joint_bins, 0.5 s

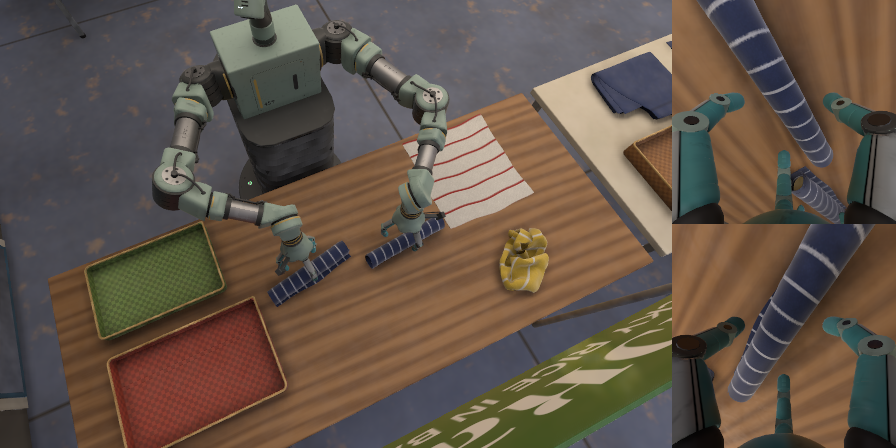R joints 104 28 -117 94 107 -71 -105, 590 -136 50, 27 5 -96, -94 -20 -27, 98, tips 0 -57 147, 49 28 147, -49 28 147. L joints 94 26 -96 69 -121 101 18, 629 188 70, 8 1 -100, 99 10 8, 98, tips 0 57 147, 50 -29 146, -49 -28 147. Torso joints 256. Base. Camera 926 -187 1203, -34 16 -93, 41 91 1

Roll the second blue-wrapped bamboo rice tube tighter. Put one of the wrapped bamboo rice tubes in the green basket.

120 125 129 119 123 132 123 176 128 128 128 128 128 128 128 128 128 116 127 128 124 125 116 132 175 128 128 128 128 128 128 128 128 128 128 128 128 128
